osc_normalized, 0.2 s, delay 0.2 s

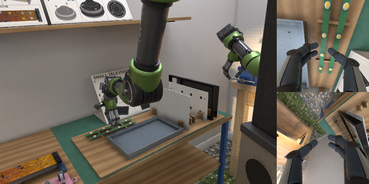R 575 -310 253, 24 -4 -97, 17 99 0, 27, tips 0 -23 146, 12 22 147, -12 22 147. L 610 344 60, -4 -1 -100, 92 40 -4, 25, tips 0 22 145, 12 -20 146, -12 -20 146. Base. Camera -362 369 556, 93 -17 -33, -20 -98 -6

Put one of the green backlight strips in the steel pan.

[0.000, 0.000, 0.000, 0.000, 0.000, 0.000, 0.56, 0.000, 0.000, 0.000, 0.000, 0.000, 0.000, 0.000, 0.000, 0.000, 0.008, -0.003, -0.057, 0.000, 0.000, 0.000, 0.60, 0.000, 0.000, 0.000, 0.000, 0.000, 0.000, 0.000, 0.000, 0.000, 0.000, 0.000, 0.000]
